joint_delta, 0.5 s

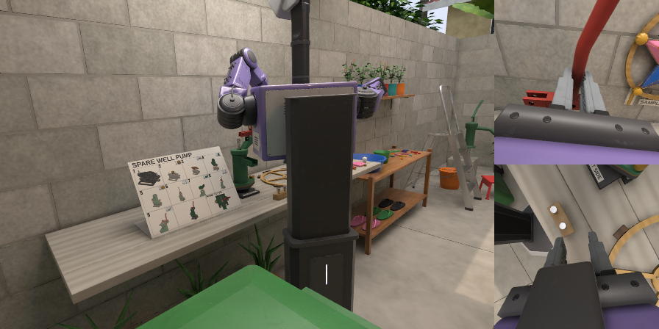R joints 107 46 54 122 -57 -46 -32, 381 -57 959, -11 49 -87, 98 21 0, 36. L joints 136 -13 45 116 -65 -133 14, 497 86 1153, 83 55 3, 55 -83 -10, 16. Torso joints 822. Base. Camera -929 364 1282, 96 -16 -23, -17 -98 -5

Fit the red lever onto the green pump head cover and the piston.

R500500500501499500501500 L501474493499512495514484 B500500500
